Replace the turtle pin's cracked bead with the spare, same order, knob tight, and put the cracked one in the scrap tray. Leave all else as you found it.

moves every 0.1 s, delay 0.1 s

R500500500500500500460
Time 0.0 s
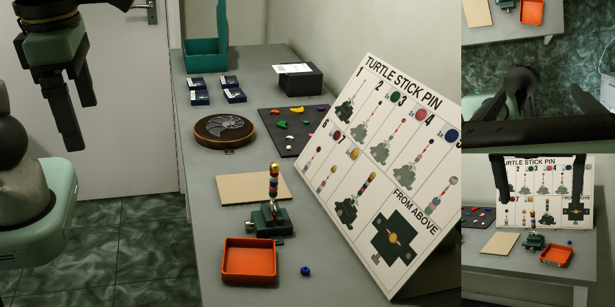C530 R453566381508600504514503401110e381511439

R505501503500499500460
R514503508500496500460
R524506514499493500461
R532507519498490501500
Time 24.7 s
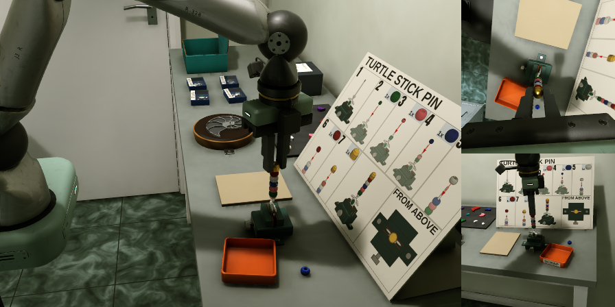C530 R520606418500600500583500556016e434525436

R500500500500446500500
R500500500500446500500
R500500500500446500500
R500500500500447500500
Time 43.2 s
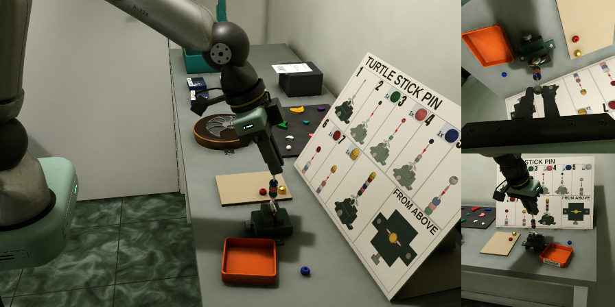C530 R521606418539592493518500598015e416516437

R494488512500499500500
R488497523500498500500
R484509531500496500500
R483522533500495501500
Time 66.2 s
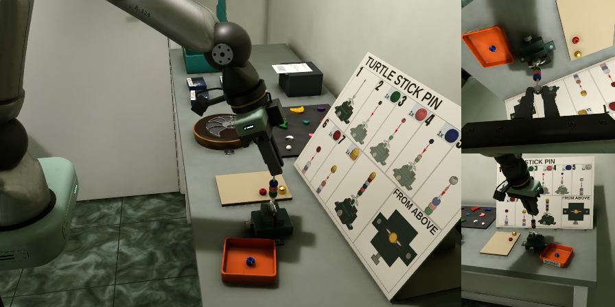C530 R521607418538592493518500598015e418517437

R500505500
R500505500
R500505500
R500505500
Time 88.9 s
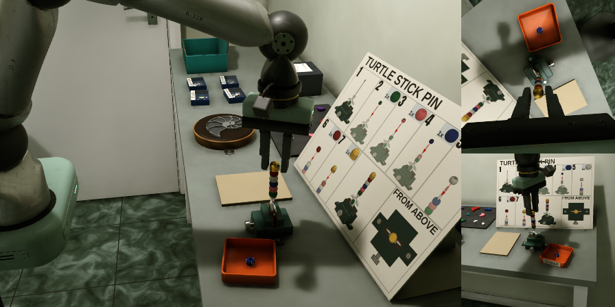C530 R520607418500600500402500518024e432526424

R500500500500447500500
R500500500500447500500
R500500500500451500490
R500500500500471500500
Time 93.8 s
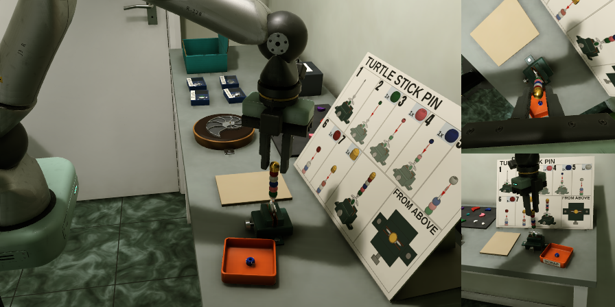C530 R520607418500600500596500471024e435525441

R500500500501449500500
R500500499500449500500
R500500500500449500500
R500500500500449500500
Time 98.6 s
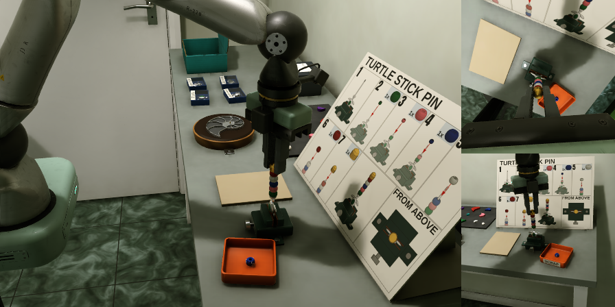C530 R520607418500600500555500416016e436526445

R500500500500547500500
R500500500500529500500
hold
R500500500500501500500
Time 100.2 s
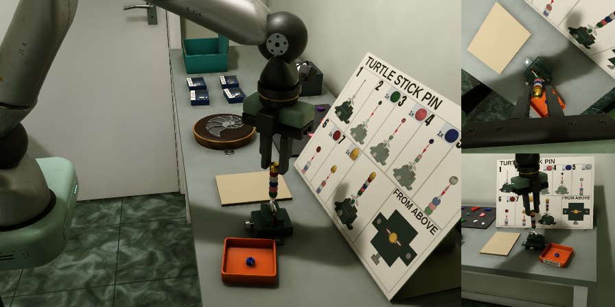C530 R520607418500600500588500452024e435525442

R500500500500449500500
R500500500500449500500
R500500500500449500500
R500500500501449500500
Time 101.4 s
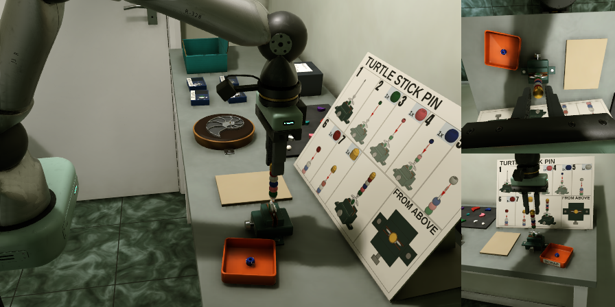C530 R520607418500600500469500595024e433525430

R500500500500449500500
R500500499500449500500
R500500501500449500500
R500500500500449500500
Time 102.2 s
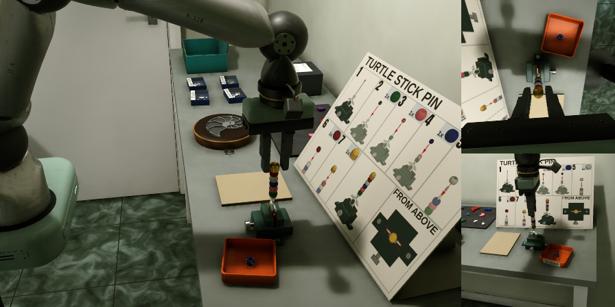C530 R520607418500600500406500467024e432527421

R500500500500472500500
R500500500500496500500
R500500500500522500496
R500500500500542500500
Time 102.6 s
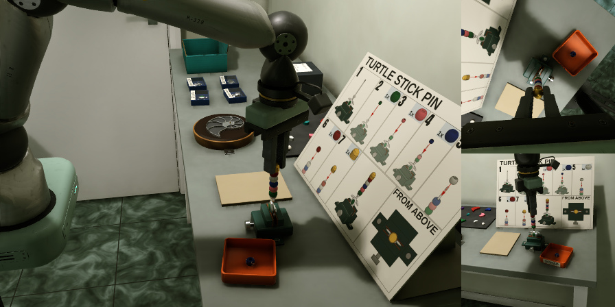C530 R520607418500600500428500430016e432527419

R500500500500550500500
R500500500500552500500
R500500500500551500500
R500500500500551500500
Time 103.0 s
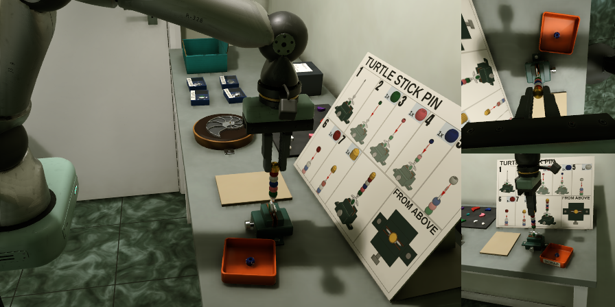C530 R520607418500600500400500496016e432526423

R500500500499551500500
R500500500499551500500
R500500500500551500500
R500500500500551500500
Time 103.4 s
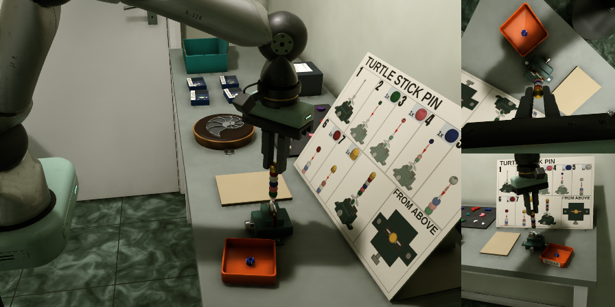C530 R520607418500600500427500568016e433525428

R500500500500551500500
R500500500500551500500
R500500500500551500500
R500500500500551500500
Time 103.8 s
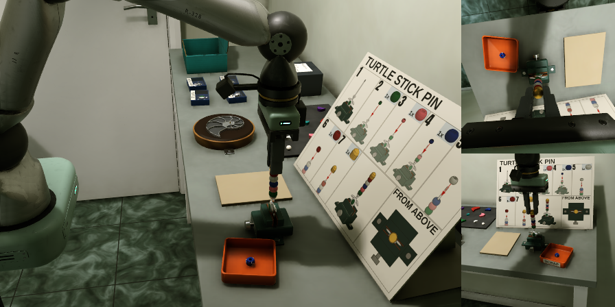C530 R520607418500600500498500600016e433525432

R500500500500552500500e501500505
R500500500500551500500
R500500500500551500500
R500500500500551500500
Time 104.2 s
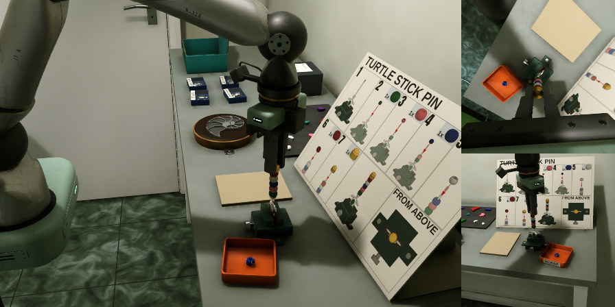C530 R520607418500600500570500572016e434525435

R500500500500551500500
R500500500500551500500
R500500500500551500500
R500500500500551500500
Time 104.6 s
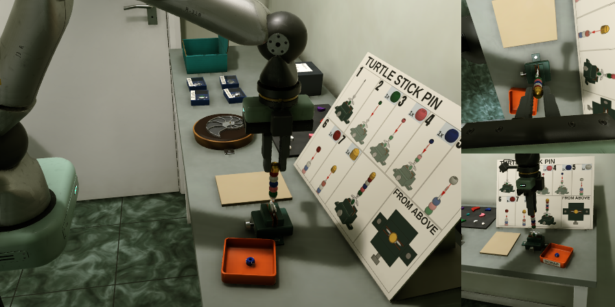C530 R520607418500600500600500500016e435525439

R500500500500551500500
R500500500500551500500
R500500500500551500500
R500500500500551500500
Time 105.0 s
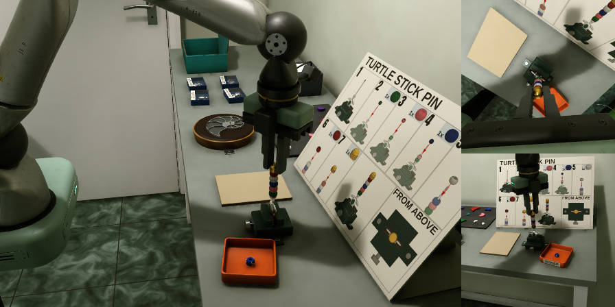C530 R520607418500600500570500429016e436526443

R500500500500552500500
R500500500500548501500
R500500500500529501500
hold
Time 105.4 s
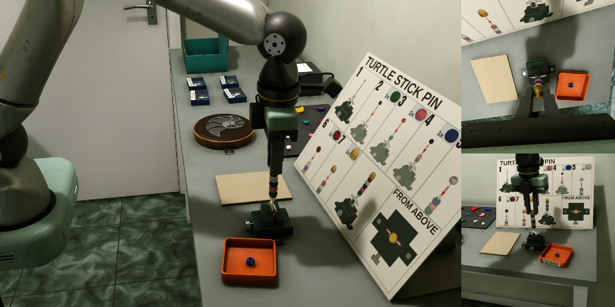C530 R520607418500600500500500400016e437527448

hold
hold
R500500500500499500510
R500500500500495500508
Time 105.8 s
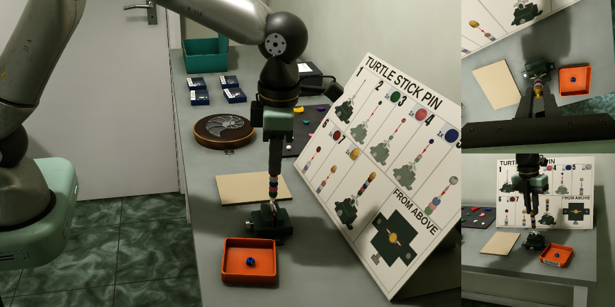C530 R520607418500600500493500400016e437527448

R500500500500477500500
R500500500500459499500
R500500500500451499500
R500500500500450500500
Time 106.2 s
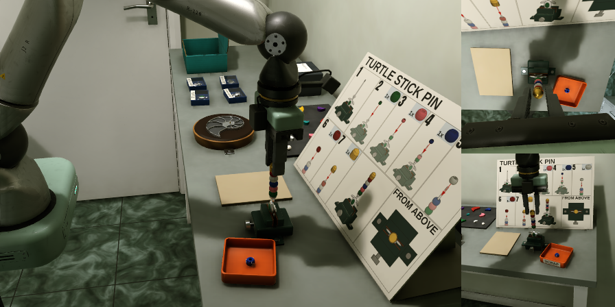C530 R520607418500600500536500407024e436526446

R500500500500450500500
R500500500500450500500
R500500500500450500500
R500500500500450500500
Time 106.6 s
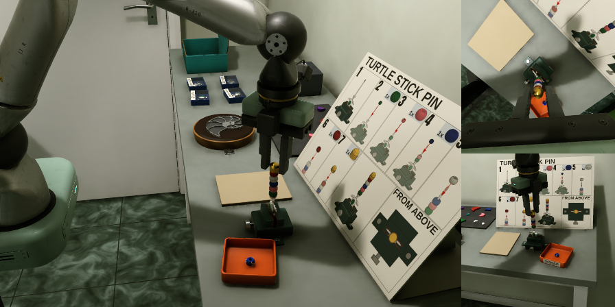C530 R520607418500600500591500459024e435526442

R500500500500451500500
R500500500500450500500e498499488
R500500500500450500500
R500500499500450500500
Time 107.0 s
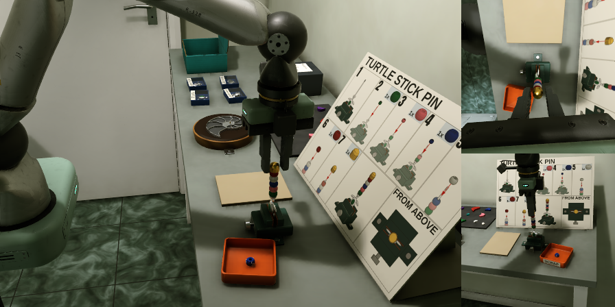C530 R520607418500600500597500525024e434525438

R500500500500450500500
R500500500500451500500
R500500500500451500500
R500500501500450500500
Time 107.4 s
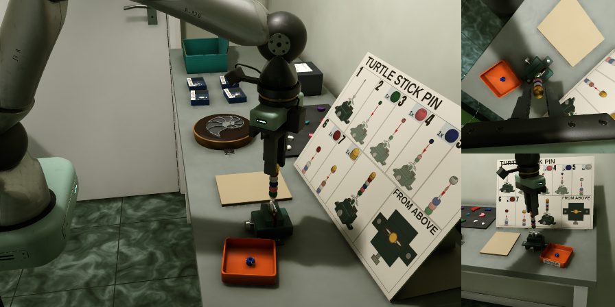C530 R520607418500600500543500590024e434525434

R500500500500450500500
R500500500500450500500
R500501500500450500500
R500500500500450500500
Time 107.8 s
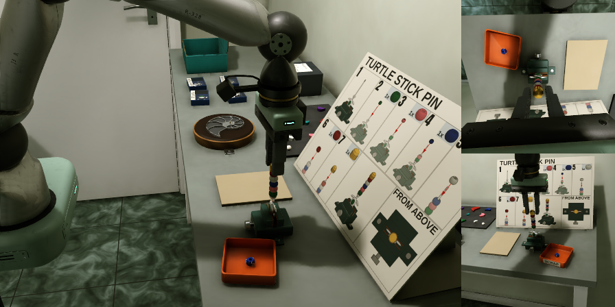C530 R520607418500600500468500595024e433525430

R500500500500450500500
R500500500500450500500
R500500500500450500500
R500500500500454500487
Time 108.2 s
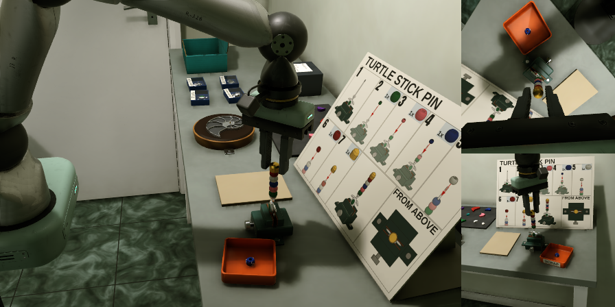C530 R520607418500600500411500545024e433526426

R500500500500473500500
R500500500500496500500
R500500500500523500500
R500500500500543500494
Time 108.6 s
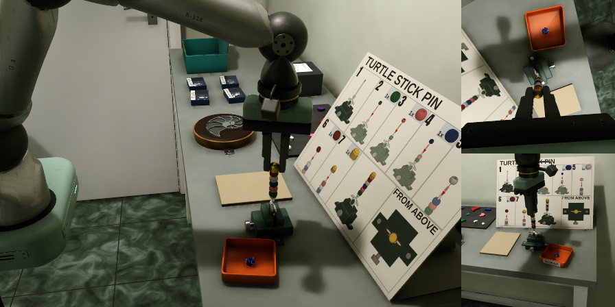C530 R520607418500600500402500520016e432526424

R500500500500551500500e501499506
R500500500500553500500
R500500500500553500500
R500500500500552500500
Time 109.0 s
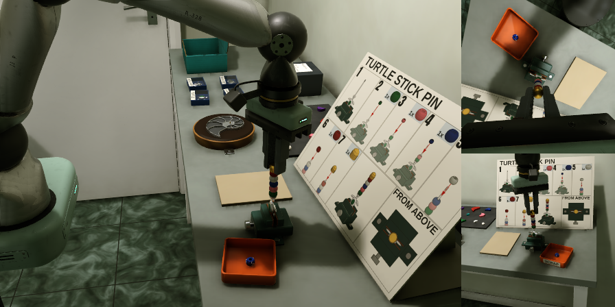C530 R520607418500600500445500584016e433525427

R500500500500552501500
R500500500500552501500
R500500500500552500500
R500500500500553500500
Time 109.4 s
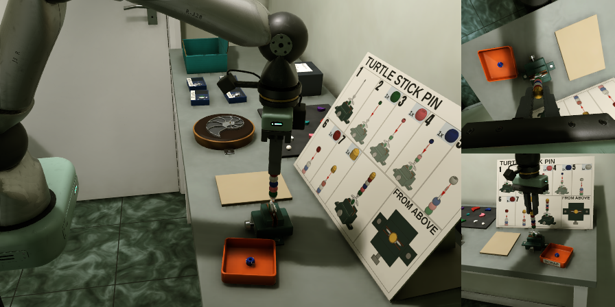C530 R520607418500600500522500597016e434525432

R500500500500553500500
R500500500500552500500
R500500500500552500500
R500500500500552500500
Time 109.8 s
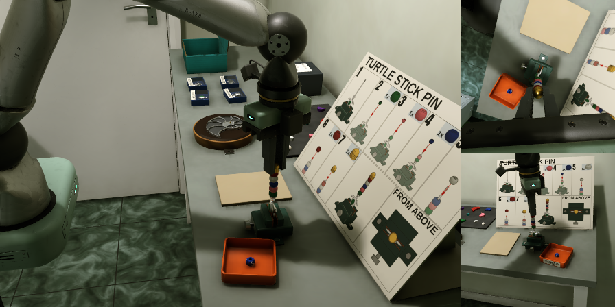C530 R520607418500600500581500559016e434525436

R500500500500553500500
R500500500500553500500
R500500500500552500500
R500500500500551500500
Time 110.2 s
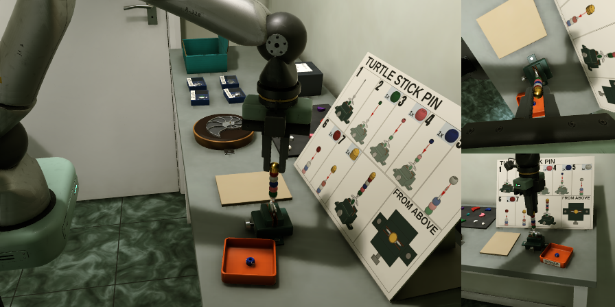C530 R520607418500600500596500472016e435525440

R500500500500544500500
R500500500500536500500
R500500500500534500500
R500500500500533501500
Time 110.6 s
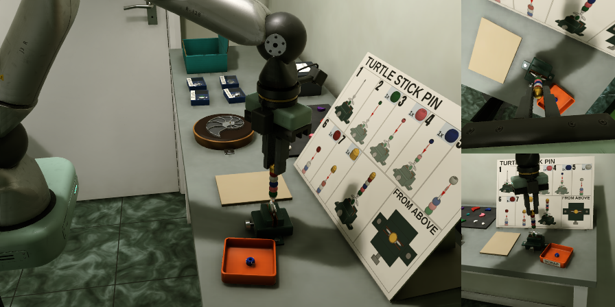C530 R520607418501600500560500420016e436526444

R500500500500532501504e502501503
R500500500499532500500
R500500500499532500500
R500500500500530500500
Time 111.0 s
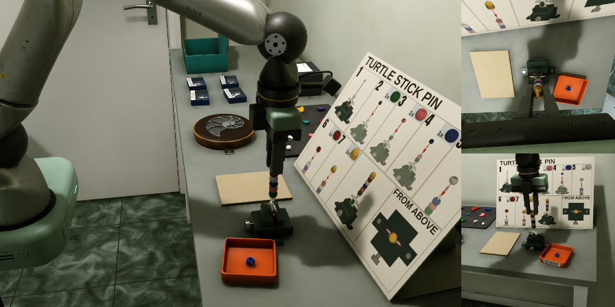C530 R520607418500600500515500401016e436526446

R500500500500519500500
R500500500500507500500
hold
hold
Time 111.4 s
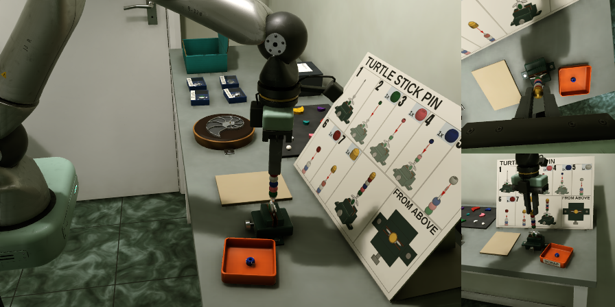C530 R520607418500600500491500400016e437527448

R500500500500500500512
hold
hold
hold
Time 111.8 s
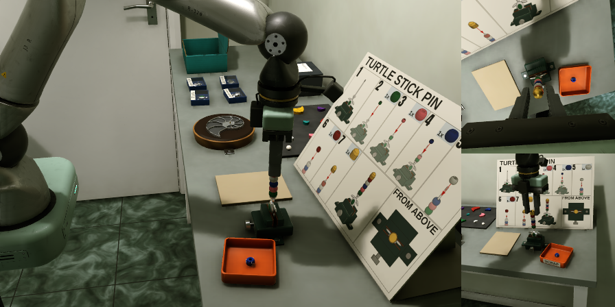C530 R520607418500600500491500400028e437527448

R500496500500500500512
R500487500
R500480500499495497520
R500478500498486493500
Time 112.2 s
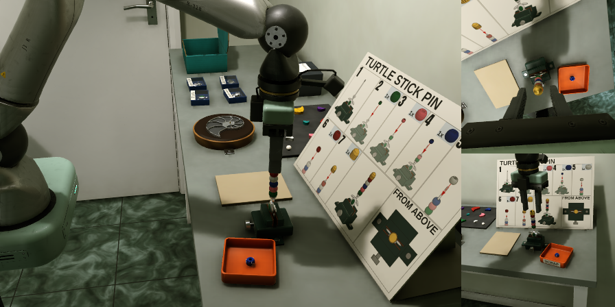C530 R520603418501600500492500400055e436526448

R496476501497479490500
R490475502495473488500
R482475503493470487500
R475477504491470487500
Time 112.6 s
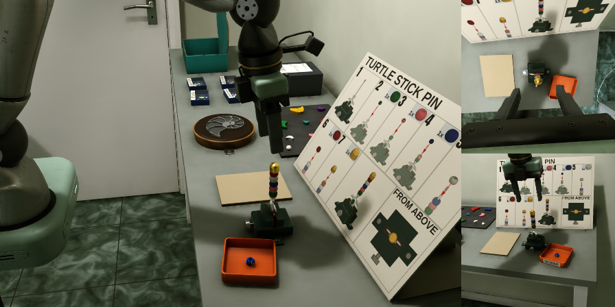C530 R517592419518598496527492404060e424519446

R471481506490473488500
R471486506491477489500
R478492504493485493500
R490497502497494498500
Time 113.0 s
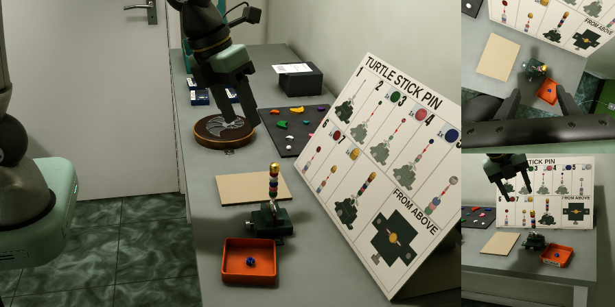C530 R504585421537593493558471423060e398512443

hold
R501500500500500500500
hold
hold
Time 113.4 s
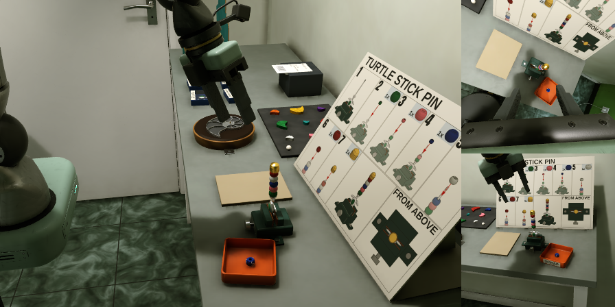C530 R503584422538592493560469426060e394511442

hold
hold
hold
hold
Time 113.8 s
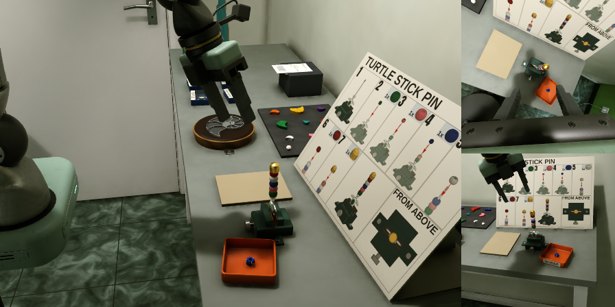C530 R503584422538592493560470426060e394511442

hold
hold
hold
hold
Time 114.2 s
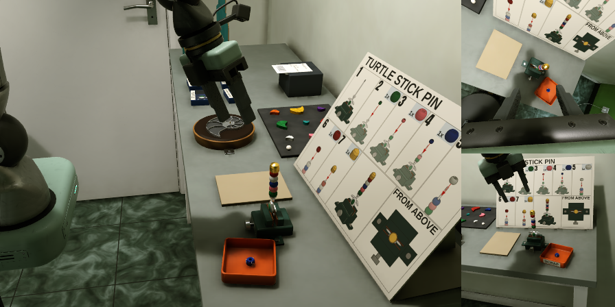C530 R503584422538592493560470426060e394511442

done
